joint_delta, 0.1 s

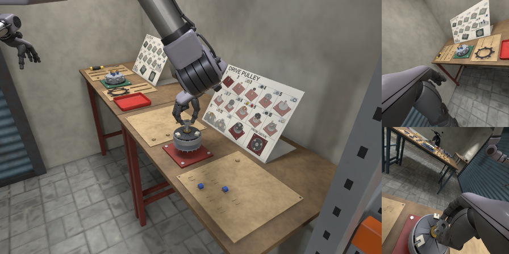R joints -9 32 97 68 -96 -101, 284 -359 143, -3 0 -100, -28 96 1, 26, tips 15 25 124, 22 67 126, 5 66 125, -12 42 56, -28 40 51. L joints 21 21 80 23 -65 -4, 593 424 260, 0 0 -100, -100 0 0, 96, tips 15 12 123, 26 -105 124, 5 -106 125, -16 -106 122, -40 -102 103. Torso joints 742. Base. Camera -541 -424 594, 86 5 -50, 6 -100 0

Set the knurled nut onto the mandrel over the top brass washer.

R495502501501508496485t502517495i499490497m500492497r500500500l500500500 B500500500
